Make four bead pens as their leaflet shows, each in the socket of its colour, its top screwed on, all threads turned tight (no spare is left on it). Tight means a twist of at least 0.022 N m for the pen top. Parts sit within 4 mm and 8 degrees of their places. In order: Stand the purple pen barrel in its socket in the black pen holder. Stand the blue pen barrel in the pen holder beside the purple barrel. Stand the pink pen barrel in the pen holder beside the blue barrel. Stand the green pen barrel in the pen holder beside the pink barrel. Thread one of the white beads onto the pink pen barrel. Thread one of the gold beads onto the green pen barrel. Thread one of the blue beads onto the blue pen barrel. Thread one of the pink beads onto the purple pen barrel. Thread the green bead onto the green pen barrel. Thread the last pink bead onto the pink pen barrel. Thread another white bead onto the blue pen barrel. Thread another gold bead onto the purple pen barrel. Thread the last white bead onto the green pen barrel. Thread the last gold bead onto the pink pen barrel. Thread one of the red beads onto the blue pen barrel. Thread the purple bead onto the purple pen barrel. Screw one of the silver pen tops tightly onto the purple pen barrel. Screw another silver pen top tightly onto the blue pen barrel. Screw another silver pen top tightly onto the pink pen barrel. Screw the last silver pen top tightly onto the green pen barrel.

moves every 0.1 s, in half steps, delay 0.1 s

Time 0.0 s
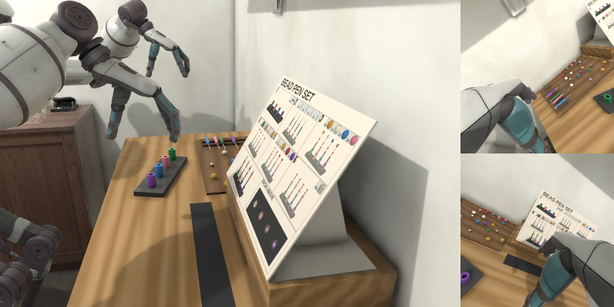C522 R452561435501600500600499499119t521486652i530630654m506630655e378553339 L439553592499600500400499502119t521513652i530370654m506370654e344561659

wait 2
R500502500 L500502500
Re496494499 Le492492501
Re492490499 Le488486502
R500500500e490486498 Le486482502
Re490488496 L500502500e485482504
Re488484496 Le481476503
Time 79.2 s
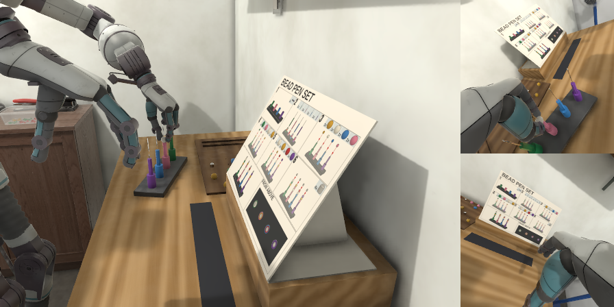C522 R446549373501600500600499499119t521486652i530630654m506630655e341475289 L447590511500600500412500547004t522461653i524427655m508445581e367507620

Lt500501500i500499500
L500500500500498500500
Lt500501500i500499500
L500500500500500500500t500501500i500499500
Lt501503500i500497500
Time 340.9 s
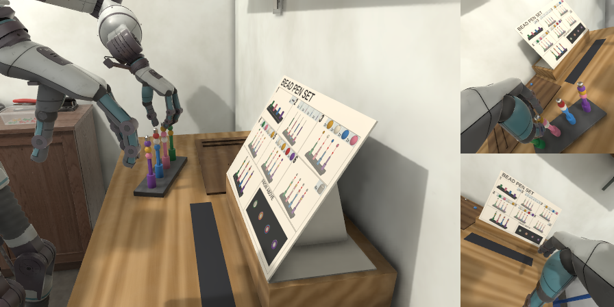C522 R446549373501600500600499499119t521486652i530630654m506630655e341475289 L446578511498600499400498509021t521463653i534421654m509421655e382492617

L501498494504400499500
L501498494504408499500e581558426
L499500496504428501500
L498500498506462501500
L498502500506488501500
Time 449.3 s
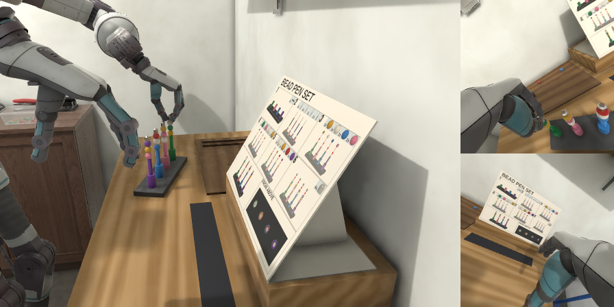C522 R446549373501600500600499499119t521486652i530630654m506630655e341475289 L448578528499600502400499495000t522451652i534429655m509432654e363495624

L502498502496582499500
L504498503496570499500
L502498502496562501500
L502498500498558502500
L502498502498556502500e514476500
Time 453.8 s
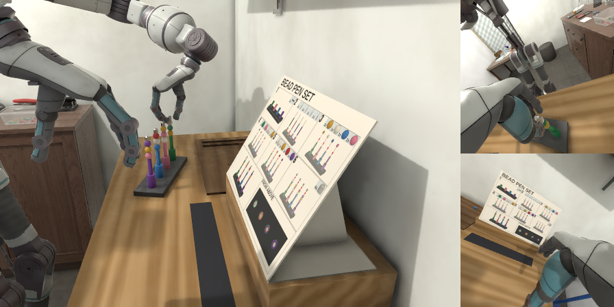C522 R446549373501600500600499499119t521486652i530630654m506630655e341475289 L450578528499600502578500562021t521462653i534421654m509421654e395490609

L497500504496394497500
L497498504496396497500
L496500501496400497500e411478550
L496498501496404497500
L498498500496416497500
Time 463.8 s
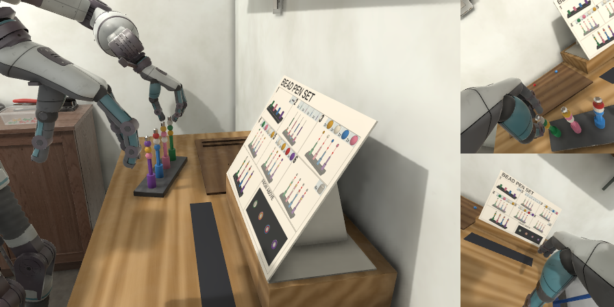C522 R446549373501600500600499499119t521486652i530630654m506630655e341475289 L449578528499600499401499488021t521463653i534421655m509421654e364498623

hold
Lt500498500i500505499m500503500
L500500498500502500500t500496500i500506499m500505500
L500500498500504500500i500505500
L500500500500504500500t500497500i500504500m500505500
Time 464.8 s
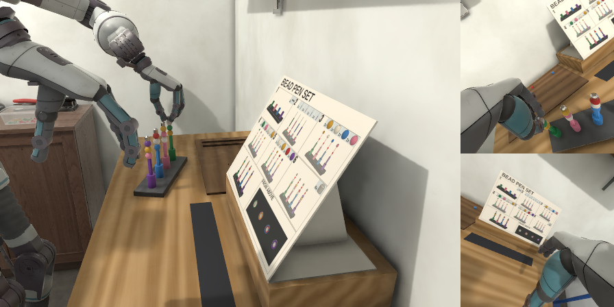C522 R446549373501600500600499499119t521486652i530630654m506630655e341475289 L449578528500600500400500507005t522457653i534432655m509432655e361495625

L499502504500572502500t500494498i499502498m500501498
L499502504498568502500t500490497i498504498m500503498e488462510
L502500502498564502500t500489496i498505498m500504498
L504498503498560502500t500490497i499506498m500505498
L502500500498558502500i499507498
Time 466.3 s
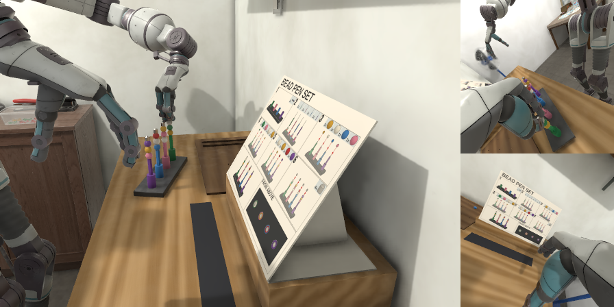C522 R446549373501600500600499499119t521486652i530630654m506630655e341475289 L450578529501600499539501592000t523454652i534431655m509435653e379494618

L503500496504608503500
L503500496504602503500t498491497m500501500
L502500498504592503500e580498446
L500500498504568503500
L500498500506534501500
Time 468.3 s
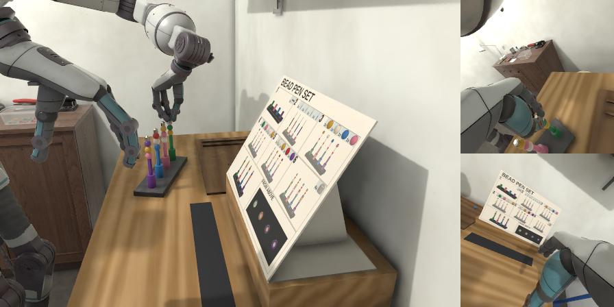C522 R446549373501600500600499499119t521486652i530630654m506630655e341475289 L450578528499600500588501453000t524452652i534432656m508438652e411489595

hold
L500500500500498500500t498492498i498506497m500499500
Lt498500499i499500498m501493501
L500500500500498500500t498508501i501490501m501487502
L500498502500496500500t497510501i501489501m501486502
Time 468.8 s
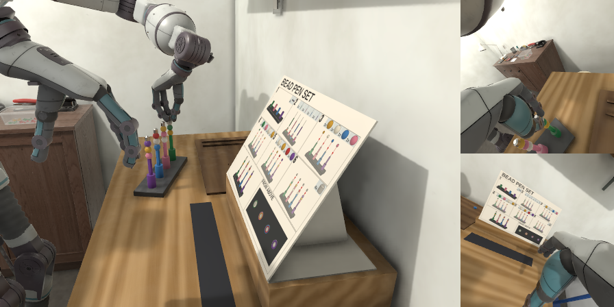C522 R446549373501600500600499499119t521486652i530630654m506630655e341475289 L450578528499600500589501454004t523454652i534428655m509432653e411489595

Lt498509501i500492500m500487502
L500500500500492500500i499498498m500494500
L500502500500466500500t500502500i499500499m500499500e490498509
L500502502500436500500
L501500504498412500500
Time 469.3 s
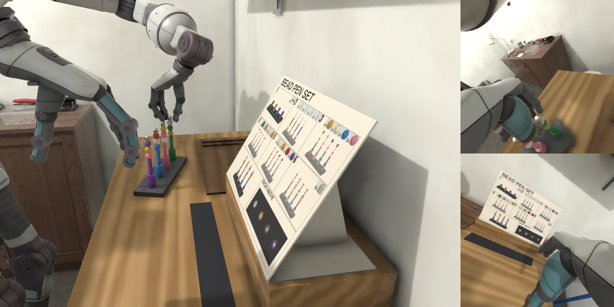C522 R446549372501600500600499499119t521486652i530630654m506630655e341475289 L450578528500600501597501477022t521463653i534421655m509421654e409489597

L499502504498398500500i500501500e452508545
L499500506498392500500
L499498504498392500500e429498559
L499498504498392500500
L500498502498390500500e411488562
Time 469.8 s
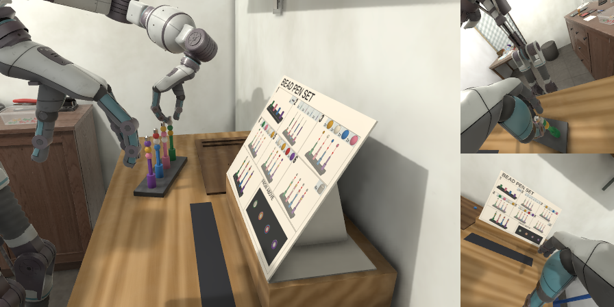C522 R446549373501600500600499499119t521486652i530630654m506630655e341475289 L450578529499600502576500565021t521463653i534422655m509421654e394490610

L498500502496390497500
L497500504496394497500
L495502503496404497500e413478549
L496498501496418497500
L498496498496450497500
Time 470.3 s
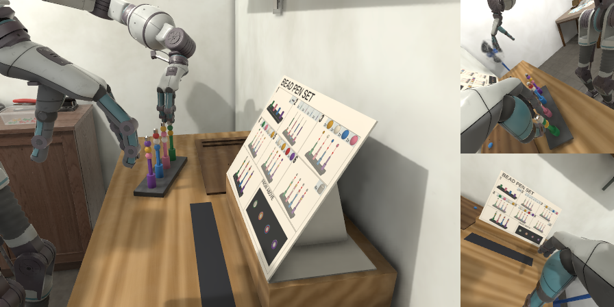C522 R446549373501600500600499499119t521486652i530630654m506630655e341475289 L449578529498600501497499600021t521463653i534422655m509421654e373485622

hold
L502500498498496498500
hold
hold
L498500502500502500500t500498500i500502500m500502500
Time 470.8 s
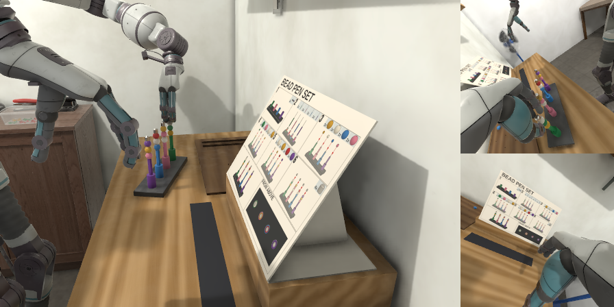C522 R446549373501600500600499499119t521486652i530630654m506630655e341475289 L450578529499600500488500599021t521463653i534422655m509421654e370485624

L498500500500504500500t500495500i500505500m500505500
L500500500t500495500i500505500m500505500
L502500500500504500500t500495500i500505500m500505500
Lt500495500i500505500m500505500
L500500500500508500500t500495500i500505500m500505500
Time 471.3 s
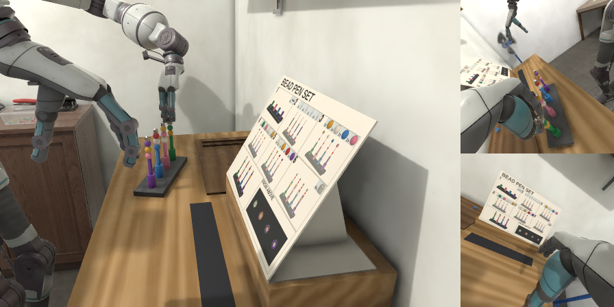C522 R446549373501600500600499499119t521486652i530630654m506630655e341475289 L450578529499600500491500600008t522456653i534429655m509428655e371485623

L500500500500534500500t500495500i500506500m500505500
L500500498500564500500t500499499i499501499m500501499
L503502496500588500500t500495498i499503499m500502499e576518460
L505502497500602502500t500490497i498504498m499503498
L505500497502608502500t500488496i499507497m499504498e597514441
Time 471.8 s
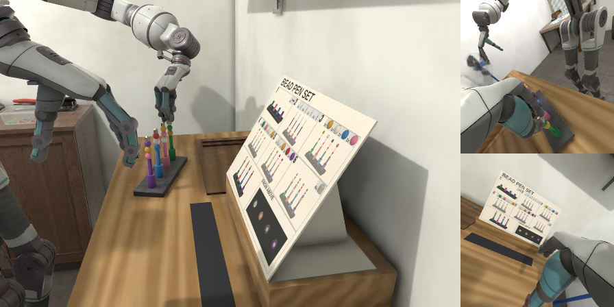C522 R446549373501600500600499499119t521486652i530630654m506630655e341475289 L450578529500600499548501588002t522454653i534430655m509432654e384489616

L503500496504606503500t500490497
L503498496504598501500t500490497i498508498m500503499
L501498496504582501500i498506498m500503499e565500450
L500498498504550503500
hold
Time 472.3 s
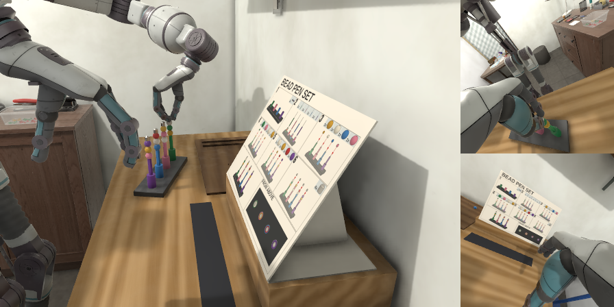C522 R446549373501600500600499499119t521486652i530630654m506630655e341475289 L450578528500600499595501531000t524451653i534431655m508434653e401490604

L498500500502504500500
L498498500
hold
hold
hold
Lt498493497i499506498
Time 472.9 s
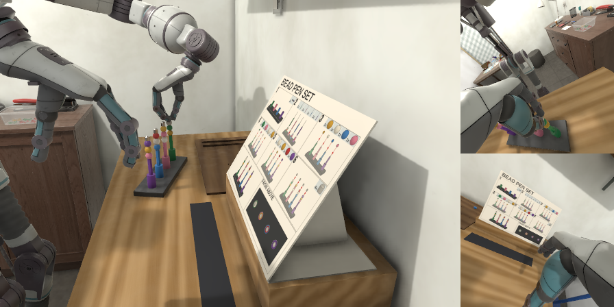C522 R446549373501600500600499499119t521486652i530630654m506630655e341475289 L450578528500600500596500529000t525451652i534431655m508434653e402490604

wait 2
L498498500500480500500t498494499i499505499m501500500
L498498500500458500500
L497498504500448500500t498493498i498505498m500501499
L497498504498450500500t498492497i498506498m500502499e465494529
L500498502498468500500t498491497m500503499
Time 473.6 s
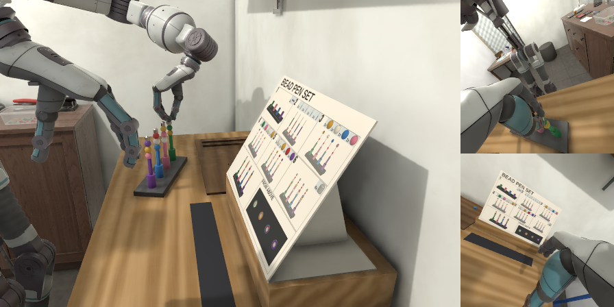C522 R446549373501600500600499499119t521486652i530630654m506630655e341475289 L450578528499600500584500555000t525451653i534431655m508433653e395490609

Lt498491497
L500500498500498500500t498490497i498507498m500504499
Li498507497
hold
L500500502
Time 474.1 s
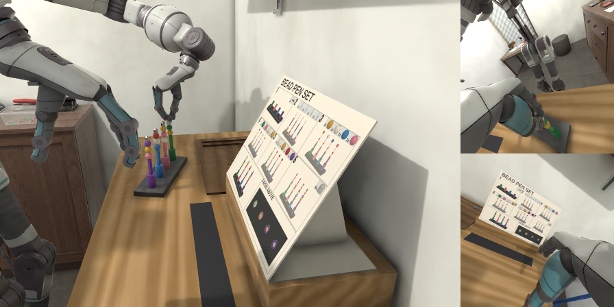C522 R446549373501600500600499499119t521486652i530630654m506630655e341475289 L450578528499600500578500563000t525451653i534431655m508434654e394490610

hold
L500502502
L500502502
hold
hold
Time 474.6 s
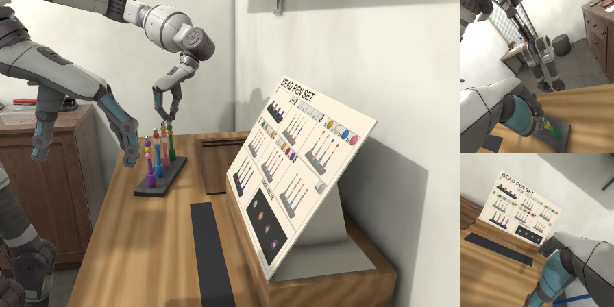C522 R446549373501600500600499499119t521486652i530630654m506630655e341475289 L450578529499600500578500563000t525451653i534431655m508434654e394490610

Lt499495498i499504499m500502499
L500502500500502500500t500501500i500501500m500501500
L500502500500500500500i500499500m500499500
L500500500500496500500
L500498500500498500500t499500500i500499500m500498500
L500500500t499501500i500499500m500498500
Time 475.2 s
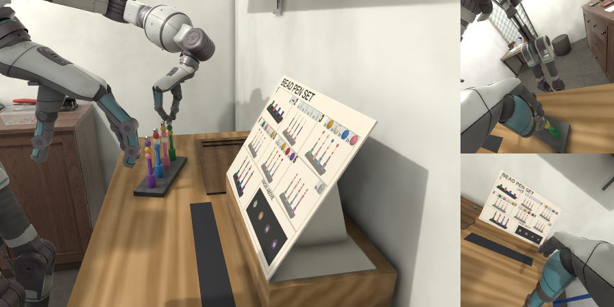C522 R446549373501600500600499499119t521486652i530630654m506630655e341475289 L450578529499600500577500563002t525453653i535429655m508433654e394490610

Lt499505500i499495499m500494500
Lt498509500i500490500m500488501
Lt498509500i499489499m501485501
Lt498506500i499495500m501491501
Li499500500m501498500
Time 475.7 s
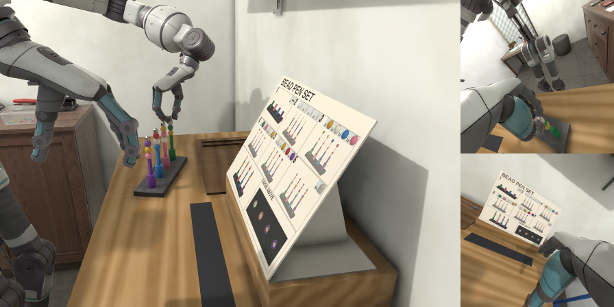C522 R446549373501600500600499499119t521486652i530630654m506630655e341475289 L450578529499600500578501563023t523462653i534418654m509419654e394490610

Li500502500m500502500
hold
hold
hold
L500500498500502500500t499497500i500503500m500503500
Lt499495500i500504500m500505500
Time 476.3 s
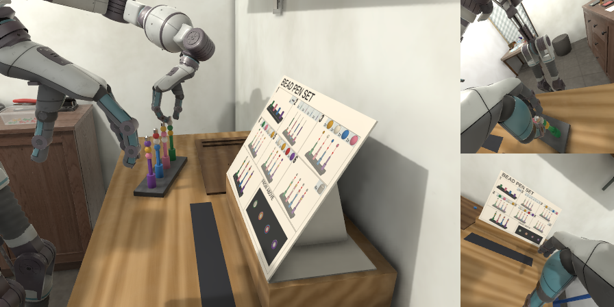C522 R446549373501600500600499499119t521486652i530630654m506630655e341475289 L450578529499600500578501563022t522463653i534420654m509420654e394490610

L500500500500502500500i500504500m500505500
L500500500500502500500t500495500i500505500m500505500
L500500500500504500500t500495500i500505500m500505500
Lt500495500i500505500m500505500
L500500500500502500500t500495500i500505500m500505500
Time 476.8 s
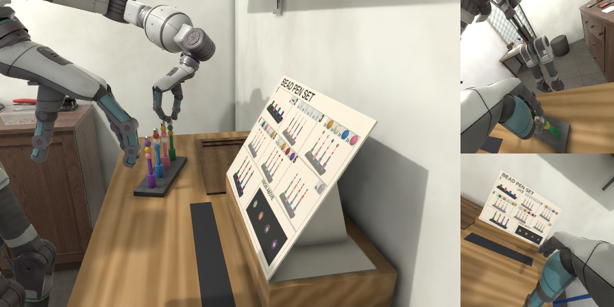C522 R446549373501600500600499499119t521486652i530630654m506630655e341475289 L450578528500600500579500561007t521455653i534428655m509429655e395490609

L500500500500506500500t500498500i500505500m500505500
L500500500500528500500i500501500m500501500
L500500498500554500500t501493498i499501499m500502498
L503502496502574500500t501488496i499503498m500504497e552498458
L503500496502582500500t501487495i499505498m499505497
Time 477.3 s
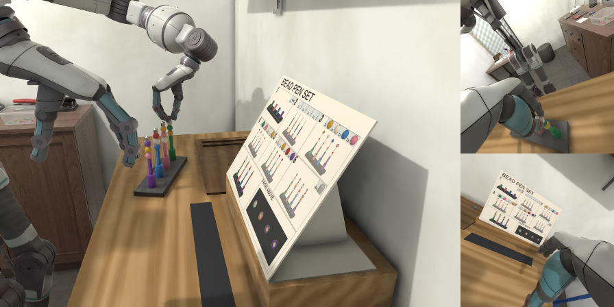C522 R446549373501600500600499499119t521486652i530630654m506630655e341475289 L450578528500600499595501531003t522454653i534430655m509431654e401491604

L502500498502578500500t500488496i499506498
L498500498502568500500t499490497
L498500500502542500500e526492480
hold
hold
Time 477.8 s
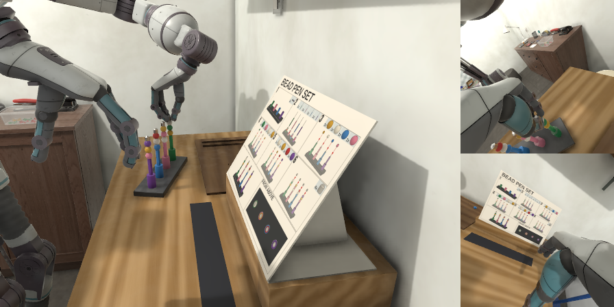C522 R446549373501600500600499499119t521486652i530630654m506630655e341475289 L450578528499600499599501484000t523452653i534430654m508433653e408489598

hold
L498500500502530500500
L498500500500562500500
L499500496500576500500e528474476
L499498496502572498500e534446475
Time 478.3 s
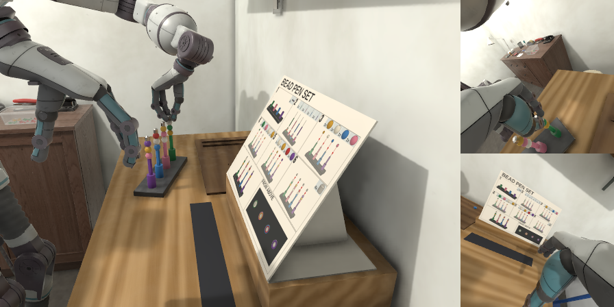C522 R446549373501600500600499499119t521486652i530630654m506630655e341475289 L450578528499600499588500452000t525451653i534431654m508434652e412488595

L498498500502548498500
hold
hold
L500498502
L500498502500496500500
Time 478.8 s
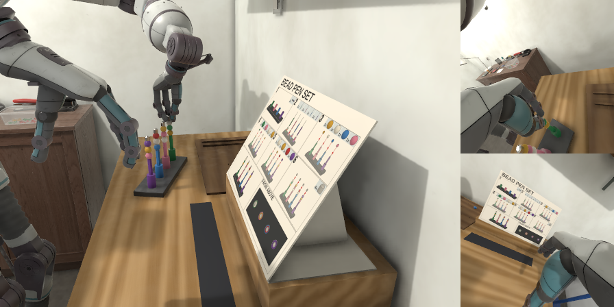C522 R446549373501600500600499499119t521486652i530630654m506630655e341475289 L450578528499600500575500434000t525451653i534430654m508435652e415482593

L500498500500480500500e500498502
L500498502500460500500
L500498502500448500500
L502498502500450500500
L502500502500468502500
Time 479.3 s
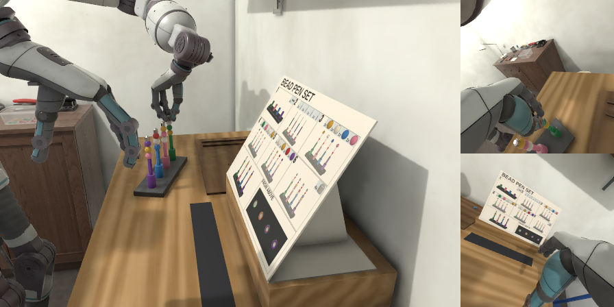C522 R446549373501600500600499499119t521486652i530630654m506630655e341475289 L450578528500600500593500462000t524451653i534430654m508433653e413484595

Lt498491497m500503499
L500500500
hold
hold
hold
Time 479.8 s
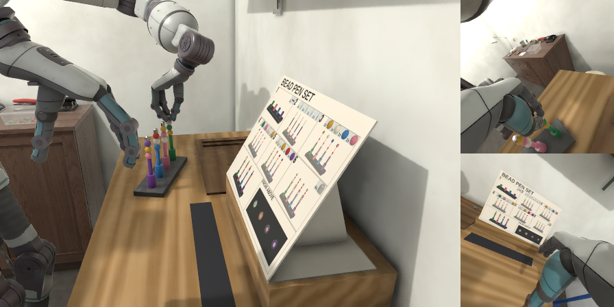C522 R446549373501600500600499499119t521486652i530630654m506630655e341475289 L450578528499600500594501467000t524450653i534430654m508433653e412484596

Lt498497498i499501499m501499500
Lt497506500i500495500m501492501
L500500500500498500500t497513500i500491500m501488501
Lt498514501i500491500m501488502
L500500500500500500500t499508501m500492501
